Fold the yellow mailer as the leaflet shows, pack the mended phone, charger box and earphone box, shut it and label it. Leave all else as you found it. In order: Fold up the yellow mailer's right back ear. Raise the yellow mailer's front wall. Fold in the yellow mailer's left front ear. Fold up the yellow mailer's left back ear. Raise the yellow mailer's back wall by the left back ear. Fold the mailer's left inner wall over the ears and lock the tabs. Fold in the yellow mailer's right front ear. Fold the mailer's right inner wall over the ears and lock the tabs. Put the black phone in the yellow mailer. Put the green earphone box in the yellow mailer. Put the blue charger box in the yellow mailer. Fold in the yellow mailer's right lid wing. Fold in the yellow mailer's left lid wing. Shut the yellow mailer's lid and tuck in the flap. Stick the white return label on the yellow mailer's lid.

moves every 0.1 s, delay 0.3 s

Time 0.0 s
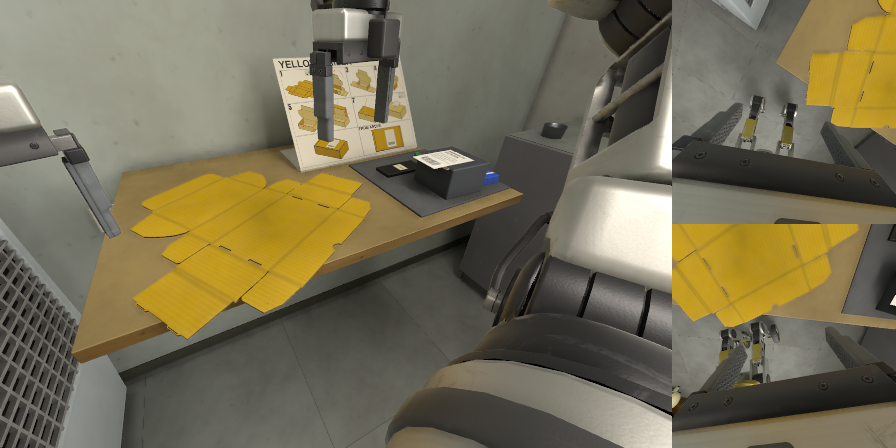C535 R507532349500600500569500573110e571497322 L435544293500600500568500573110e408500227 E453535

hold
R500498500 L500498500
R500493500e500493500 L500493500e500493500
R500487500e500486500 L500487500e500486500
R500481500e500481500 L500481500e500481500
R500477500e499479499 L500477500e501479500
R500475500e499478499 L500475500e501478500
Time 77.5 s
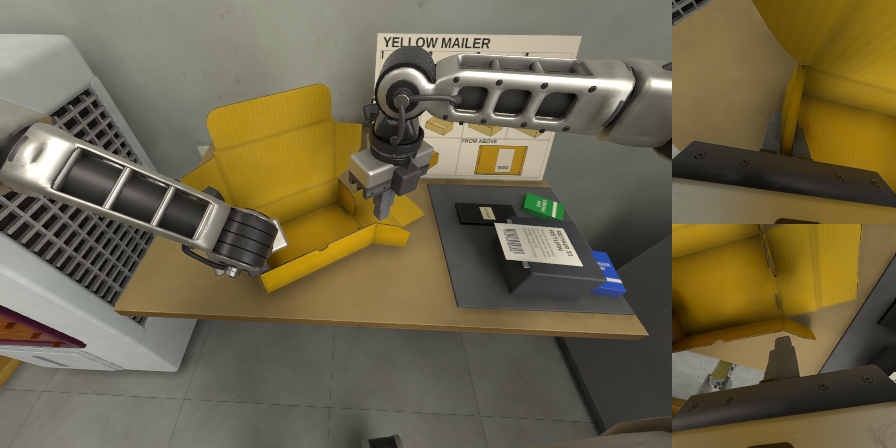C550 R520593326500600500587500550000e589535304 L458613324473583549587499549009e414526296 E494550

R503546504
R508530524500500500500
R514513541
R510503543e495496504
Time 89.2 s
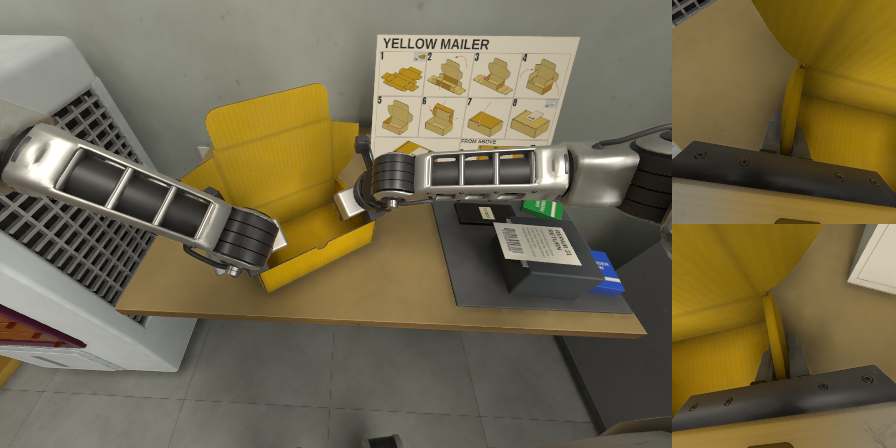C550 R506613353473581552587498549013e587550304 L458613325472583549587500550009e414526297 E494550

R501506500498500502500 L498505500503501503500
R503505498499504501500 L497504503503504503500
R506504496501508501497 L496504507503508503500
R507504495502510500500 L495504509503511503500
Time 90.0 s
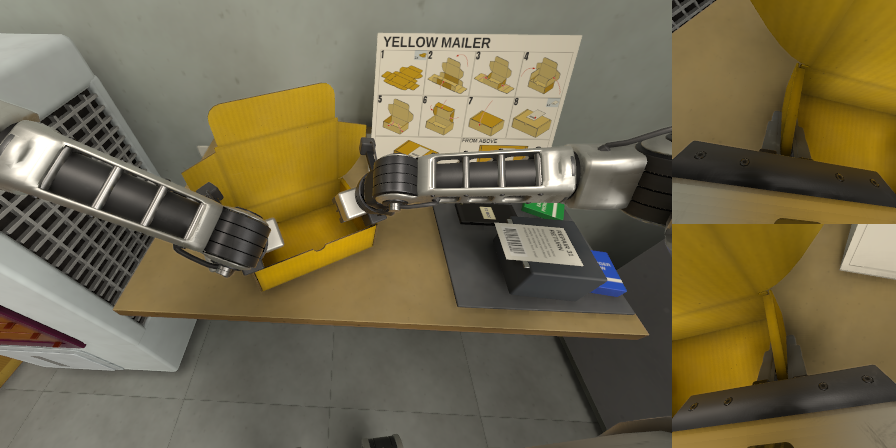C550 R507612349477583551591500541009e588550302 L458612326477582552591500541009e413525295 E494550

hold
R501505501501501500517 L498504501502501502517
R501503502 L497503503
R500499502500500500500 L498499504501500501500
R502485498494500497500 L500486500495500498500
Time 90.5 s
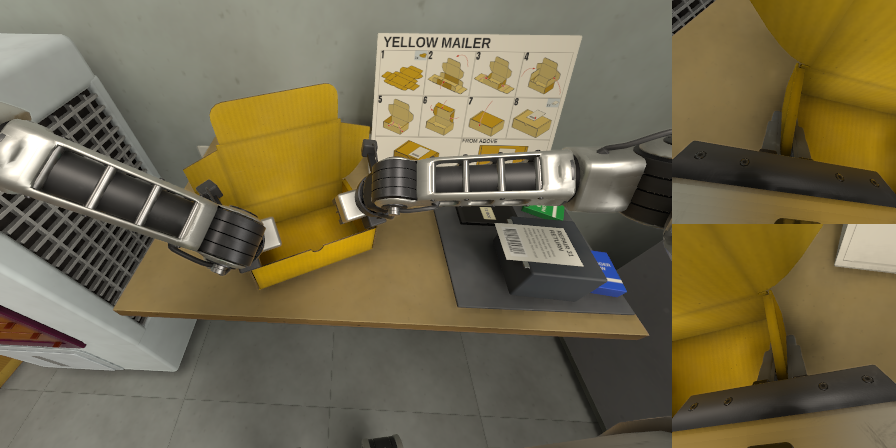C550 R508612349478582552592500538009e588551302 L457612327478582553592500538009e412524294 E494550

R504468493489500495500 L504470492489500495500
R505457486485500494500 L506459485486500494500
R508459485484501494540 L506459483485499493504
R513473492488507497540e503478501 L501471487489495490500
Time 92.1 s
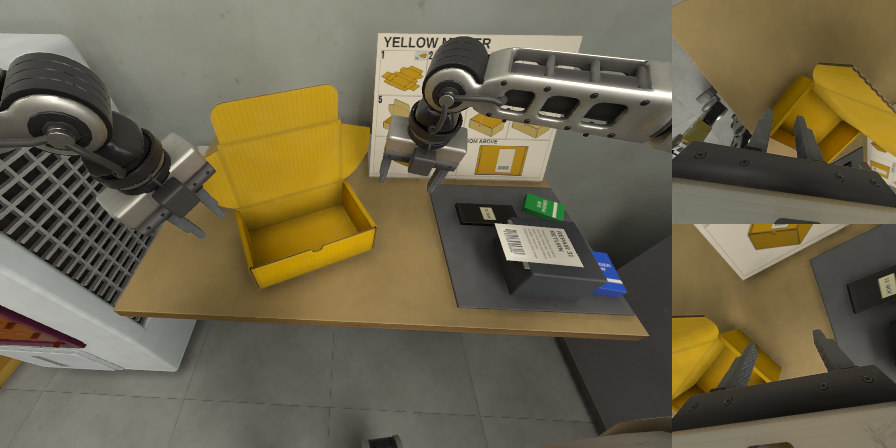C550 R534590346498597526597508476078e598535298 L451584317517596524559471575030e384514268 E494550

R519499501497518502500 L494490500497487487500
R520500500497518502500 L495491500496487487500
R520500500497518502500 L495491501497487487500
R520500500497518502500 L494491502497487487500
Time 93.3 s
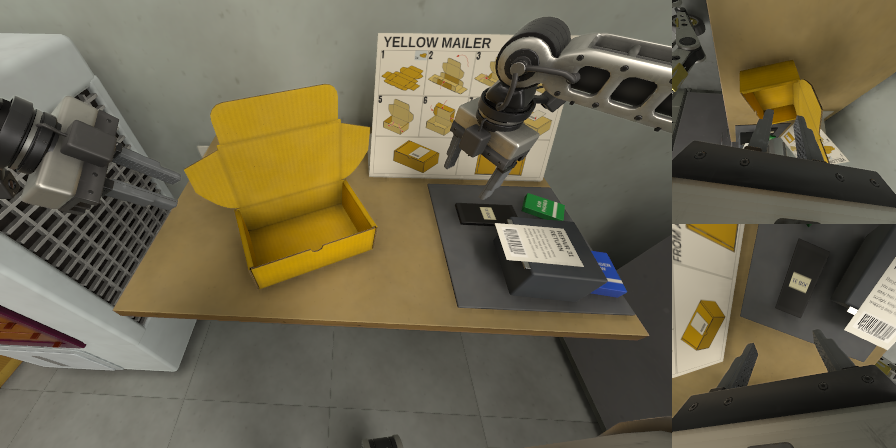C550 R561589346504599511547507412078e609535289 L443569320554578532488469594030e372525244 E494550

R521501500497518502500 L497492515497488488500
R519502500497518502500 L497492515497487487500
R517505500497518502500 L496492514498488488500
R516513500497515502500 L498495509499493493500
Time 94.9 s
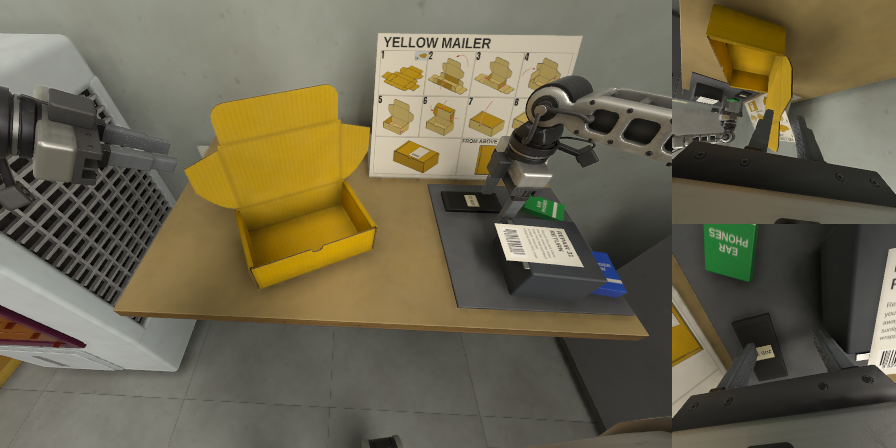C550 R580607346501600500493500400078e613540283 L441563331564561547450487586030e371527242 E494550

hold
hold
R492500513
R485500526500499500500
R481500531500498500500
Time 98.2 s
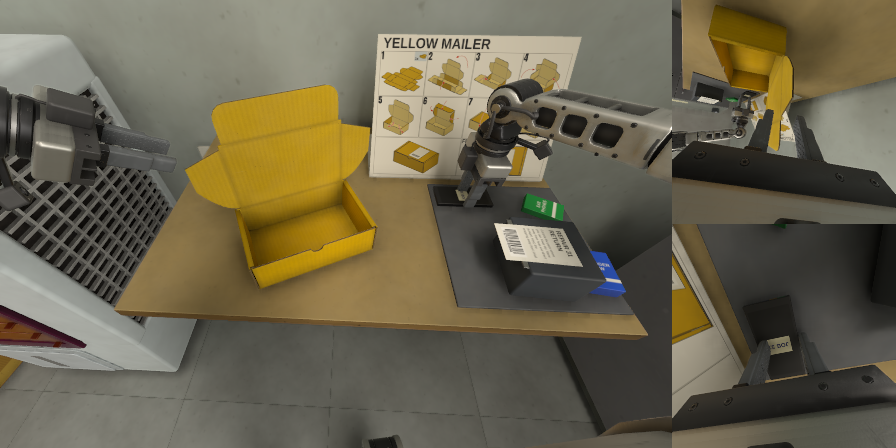C550 R573613359500600501495501400041e602545295 L441563331564561547450487585030e371527243 E494550

R501508500499500500495
R501508501499500500495
hold
R501508501499500500495
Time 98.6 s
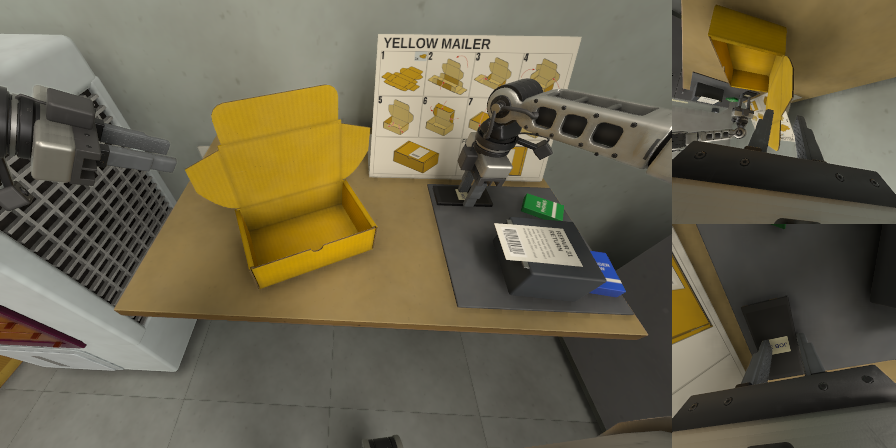C550 R573613359500600501495501400036e602544295 L441563331564561547450487585030e371527243 E494550

hold
R501508500499500500495
hold
R501508500500500500495
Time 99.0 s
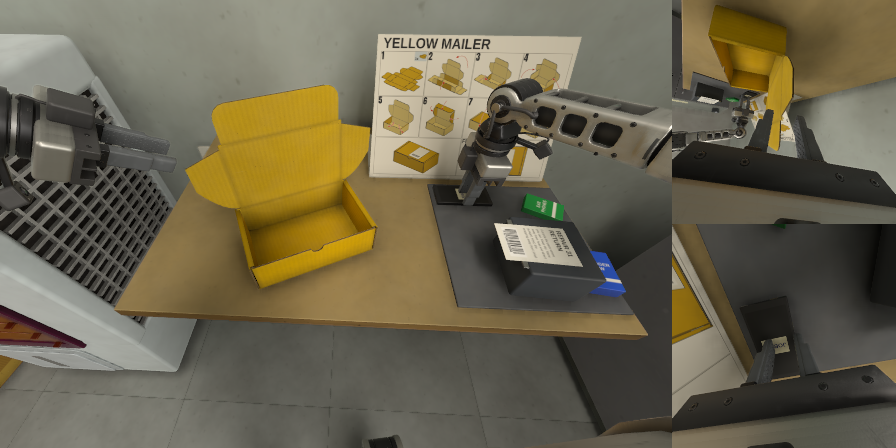C550 R573612359500600500495500400028e602545295 L441563331564561547450487585030e371527243 E494550

hold
R501508500499500500495
hold
R501508499500500500495
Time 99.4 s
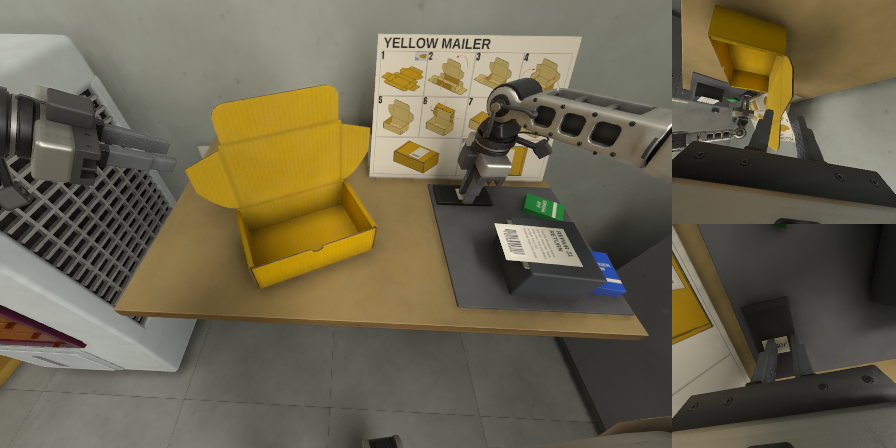C550 R573612359500600500495500400020e602545295 L441563331564561547450487585030e371527243 E494550

R501508499
R501508499499500500497
hold
R501508499500500500497
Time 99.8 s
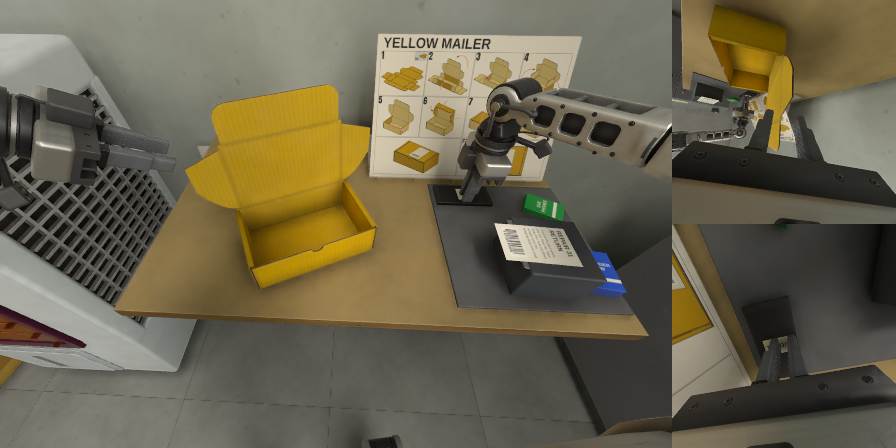C550 R573612359500600500495500400011e602544295 L441563331564561547450487585030e371527242 E494550

hold
hold
R501503499
R501495499
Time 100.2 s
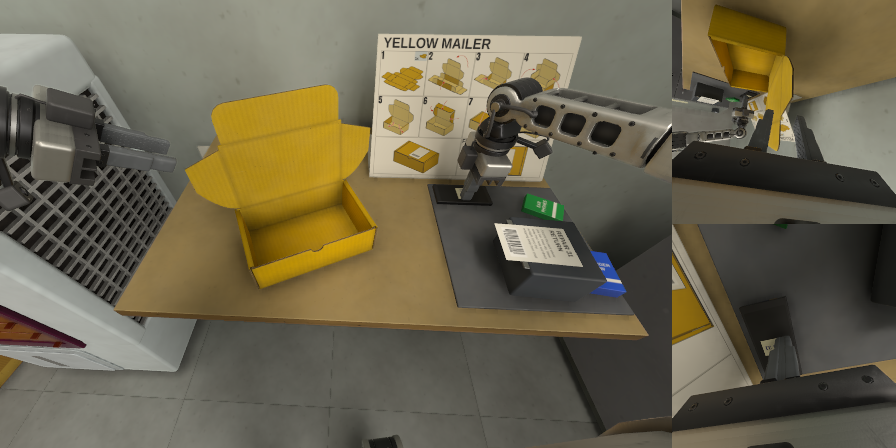C550 R573612360500600500495500400000e602544295 L441563331564561547450487585030e371527242 E494550

R501480499
R500462500
R500453500
R500451500
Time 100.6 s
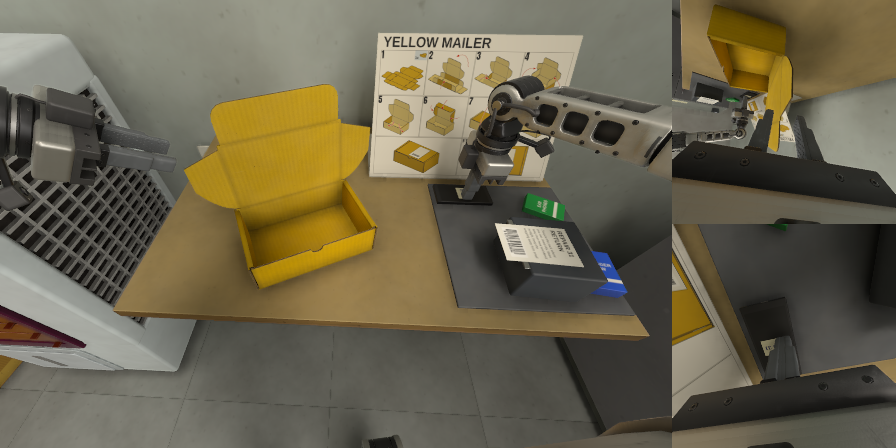C551 R573611359500600500495500400000e602544294 L441563331564561547450488586030e371527242 E494550

R500462500
R500482500
hold
R500501500
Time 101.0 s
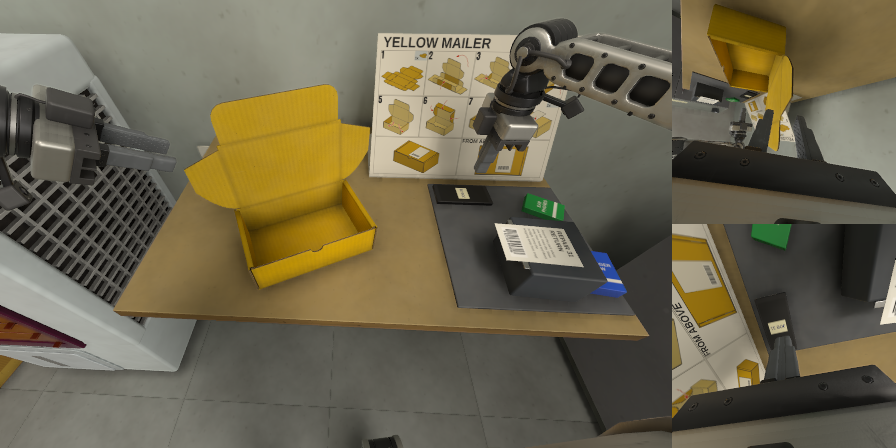C550 R573591359500600500495500400000e604537294 L441563331564561547450487586030e371527242 E494550

hold
R499510501500500500540
R499526504500500500540
R498538505500499500540
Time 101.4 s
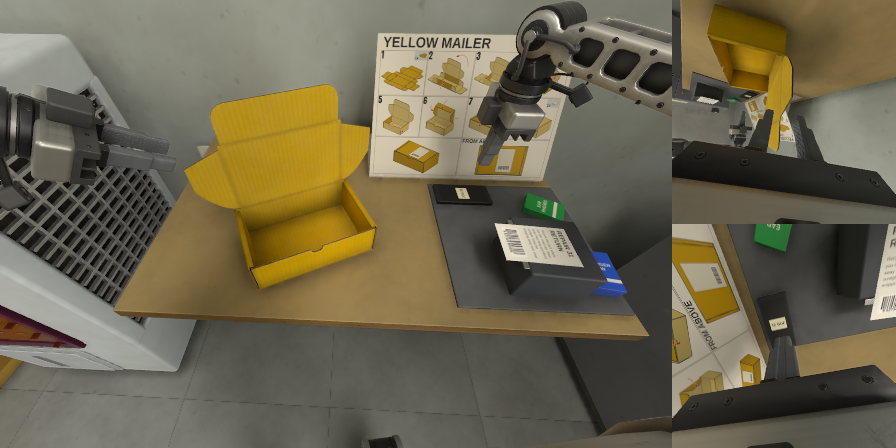C550 R573589359500600500495500400000e604536294 L441563331564561547450487586030e371527242 E494550

R498542505500498500538
R499538504
R500530502500500500500
R500522501
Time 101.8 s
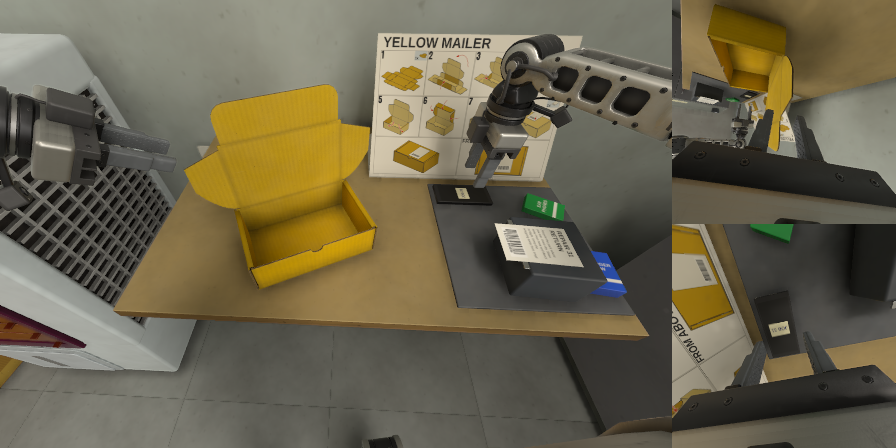C550 R572600360500600500496500400068e602539295 L441563331564561547450487586030e371527242 E494550

R500516500
R500510500
hold
R500501500
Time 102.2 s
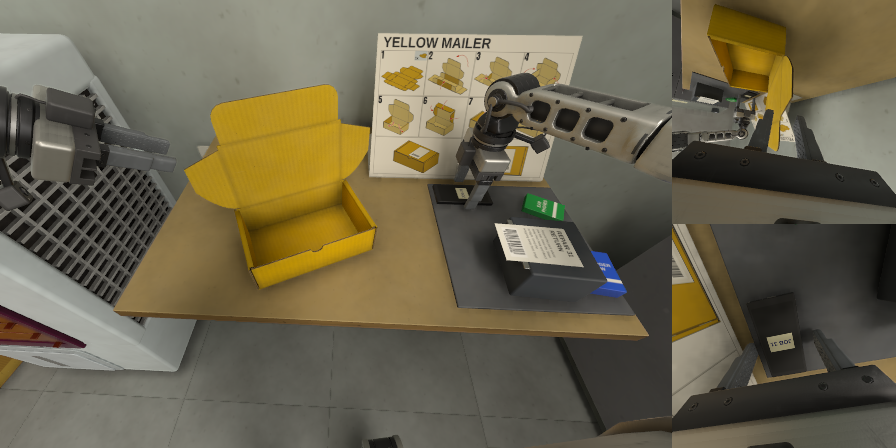C550 R572613361500600499497499400078e599545296 L441563331564561547450487586030e371527242 E494550

R500500500500500500495
hold
R500500500500500500495
hold
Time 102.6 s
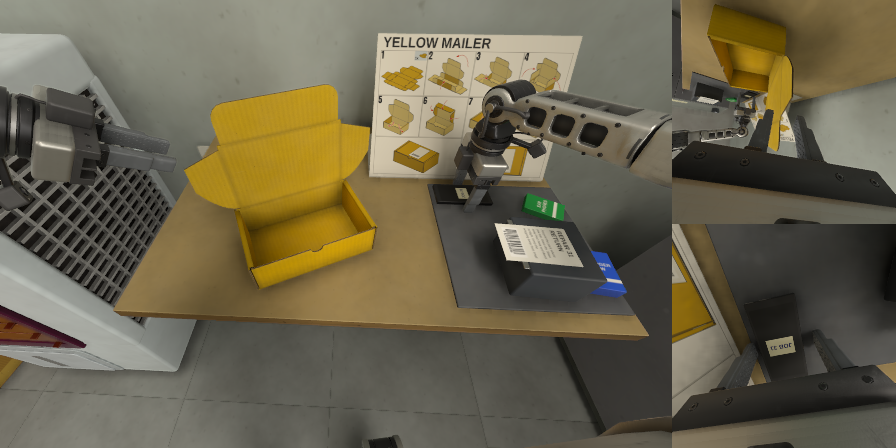C550 R572614361500600500497500400076e599546296 L441563331564561547450487586030e371527242 E494550

R500500500500500500495
hold
R500500500500500500495
hold
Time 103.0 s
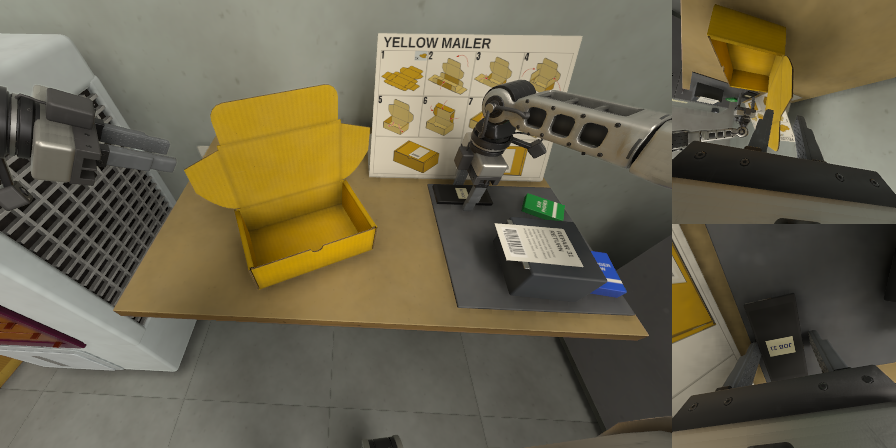C550 R572614361500600500497500400063e599546296 L441563331564561547450487586030e371527242 E494550

R500500499500500500495
hold
R500499500
R500492500e501493501
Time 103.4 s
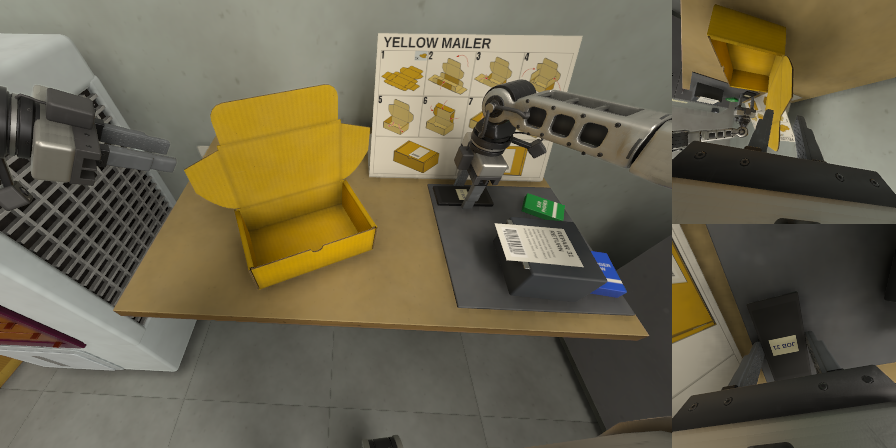C550 R572614361500600500497500400058e599546296 L441563331564561547450487586030e371527242 E494550

R499481501
R499467501
R500457500
R500451500
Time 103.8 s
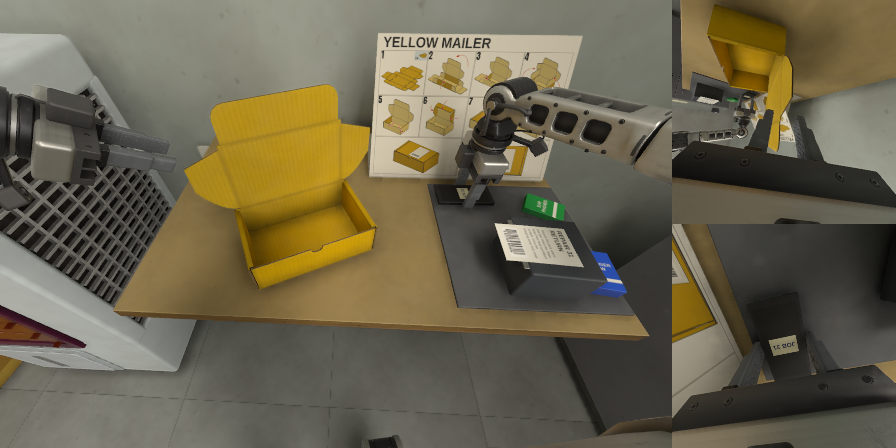C550 R572612361500600500497500400058e599545296 L441563331564561547450487586030e371527242 E494550

R500453500
R500471500
R500490500
hold
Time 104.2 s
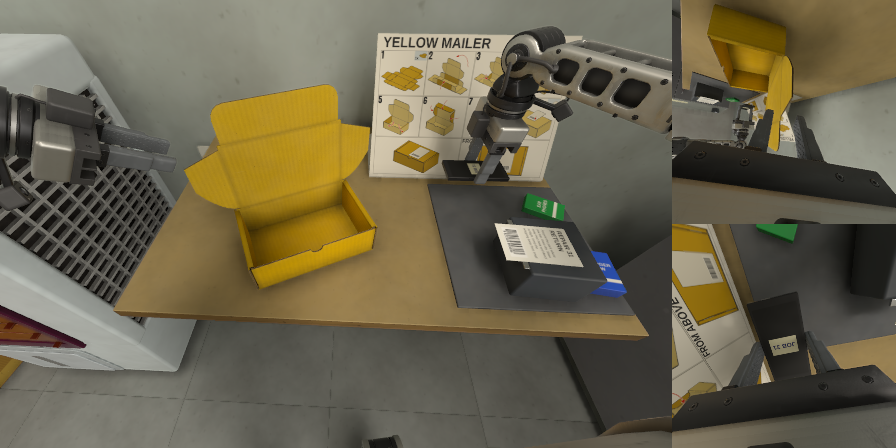C550 R572593362500600500497500400058e601538296 L441563331564561547450487586030e371527242 E494550

R500500500
R497500498
R479499491500497500500
R460499484500494500500
R451499480500493500500
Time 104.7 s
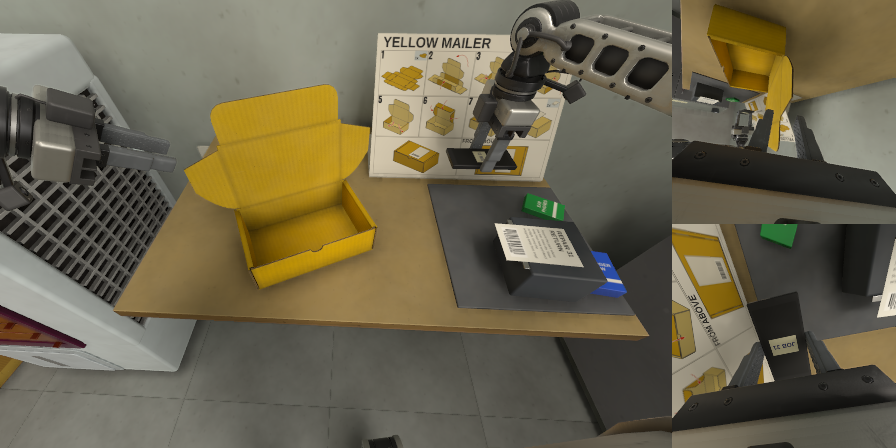C550 R572589362500600500497500400058e601535296 L441563331564561547450487586030e371527242 E494550

R451499479500493500500
R451499479499493500500
R450499480499493500500
R450500481500493500500
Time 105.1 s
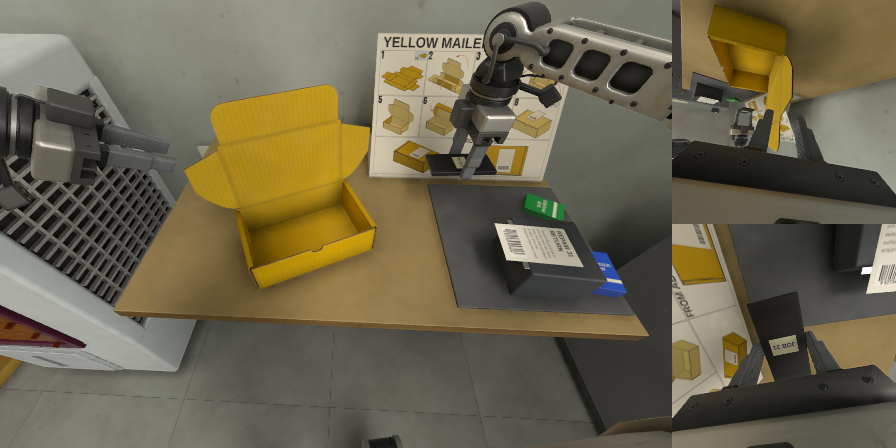C550 R558588356500600500504500400058e600535297 L441563331564561547450487586030e371527242 E494550

R451501481500493500500e477499513
R451501482500493501500e473499514
R450501483500493501500e470498514
R449502483500493500500e467500513 Le500499499
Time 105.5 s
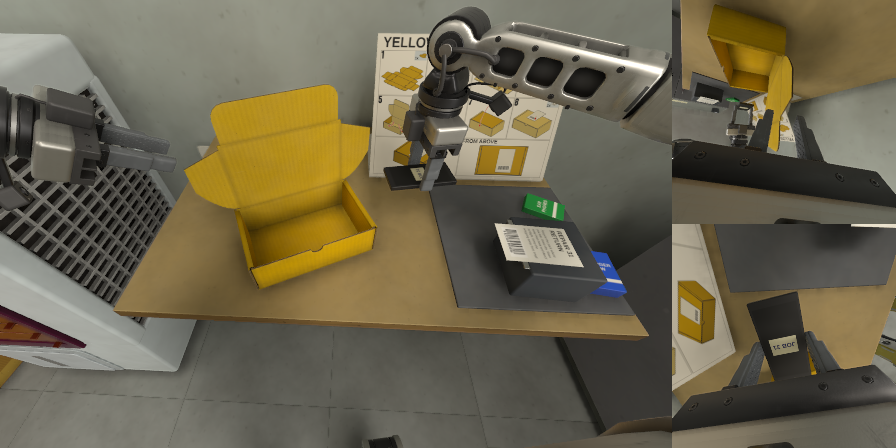C550 R536588347501600500514500401058e592536302 L441563331564561547450487586030e371527242 E494550

R449501483500493500500
R450501483500493501500
R451503483500493501500
R454511484500494500500
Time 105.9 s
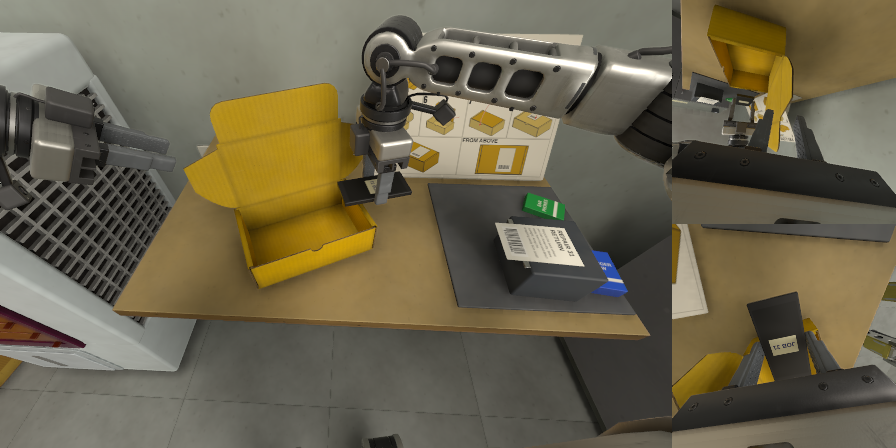C550 R514589339501600500525500403058e579535308 L441563331564561547450488585030e371526242 E494550

R460521486500495500500
R475535491500496500500
R490545497
R498540500500500501500
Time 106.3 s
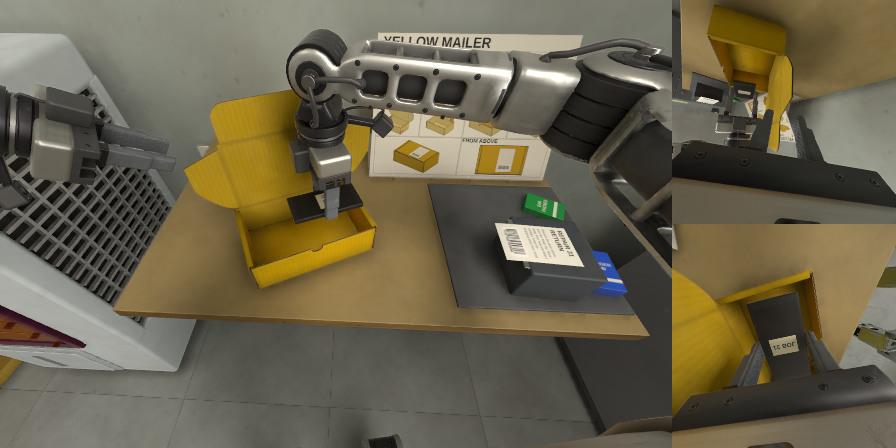C550 R493591332500600500534499406058e562537312 L441563331564561547450487585030e371526242 E494550

R500529500
R501521500
R501516500500500500510
R500509500
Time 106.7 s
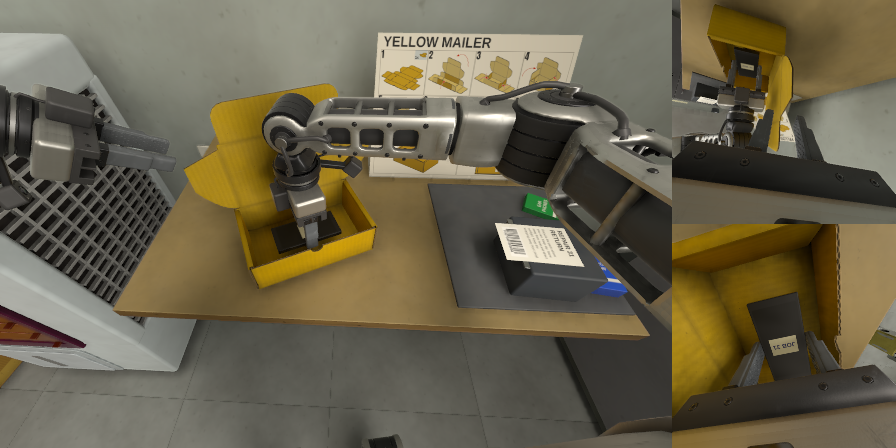C550 R486608330500600499537499407058e555545311 L441563331564561547450487586030e371526242 E494550

hold
hold
hold
hold
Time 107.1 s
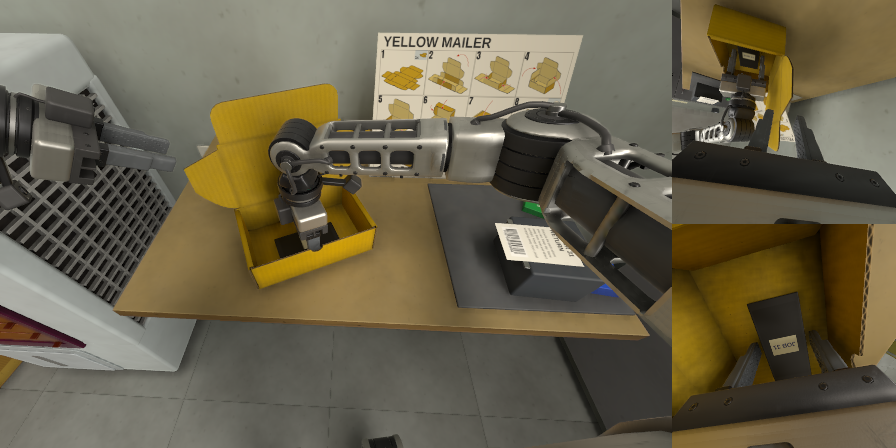C550 R486615330500600499537500407068e554549311 L441563331564561547450487586030e371526242 E494550

R501476500
R501453500
R503445497
R508450495500501500505
R524464503500505500500
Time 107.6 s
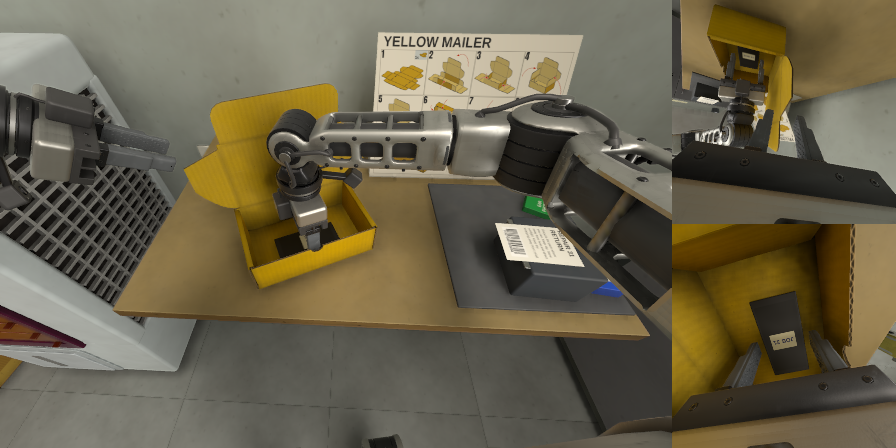C550 R486608330500600500537500407068e555547311 L441563331564561547450488586030e371526242 E494550

R540480512500509500500
R548492517499511500500
R550498519499511499500
R550500520500511499500
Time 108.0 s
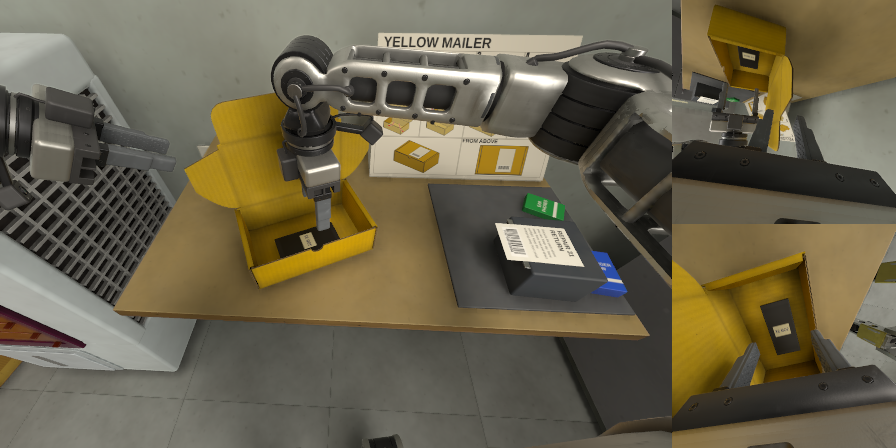C550 R493590330500600500533500405073e561537312 L441563331564561547450487586030e371526242 E494550

R550499520500511500500
R551499519500511500500
R551499518500512500500
R552499515500512499500
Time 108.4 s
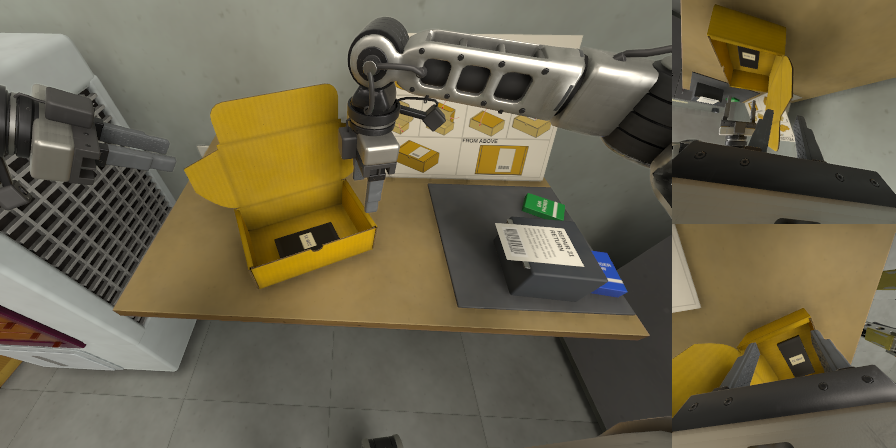C550 R515588338500600500516500401073e578536308 L441563331564561547450487586030e371526242 E494550

R552500512500511499500
R553500510500511500500
R554500507500511500500
R554501504500512500500
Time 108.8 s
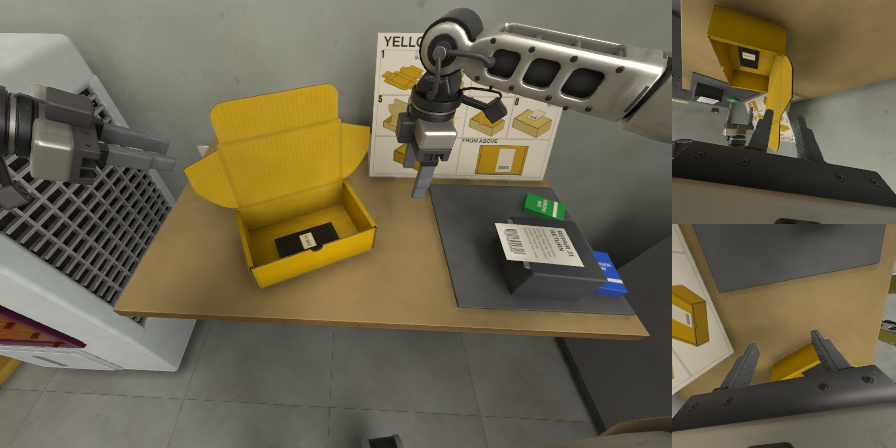C550 R538588345500600499499499400073e593535302 L441563331564561547450487586030e371526242 E494550

R553501503500512499500
R553500503500511499500
R554500502500511500500
R554500502500511500500e517496480
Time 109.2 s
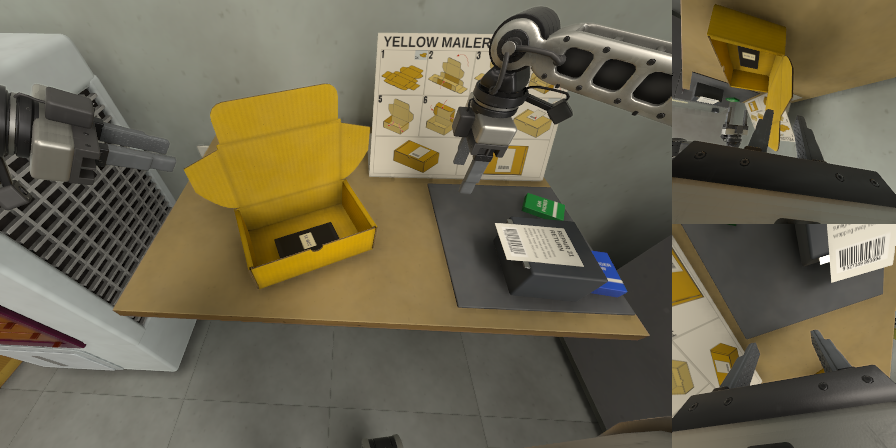C550 R561588348500600499481499402073e605536293 L441563331564561547450487586030e371526242 E494550

R554501502500511500500e514496482
R553500502500511499500e511497485
R553503501500511499500
R550510502500511500500
